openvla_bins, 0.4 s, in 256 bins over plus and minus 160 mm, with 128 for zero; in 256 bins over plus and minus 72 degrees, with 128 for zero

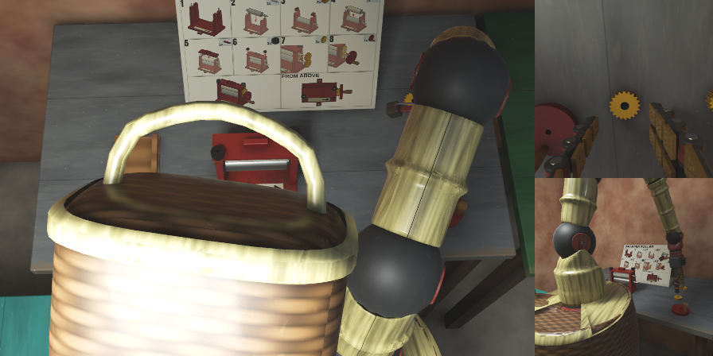R 333 -66 1479, 10 39 92, -2 -92 39, 58. Base. Camera 1414, 0 -39 -92

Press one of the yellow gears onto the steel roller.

125 140 159 128 128 128 112 128 128 128
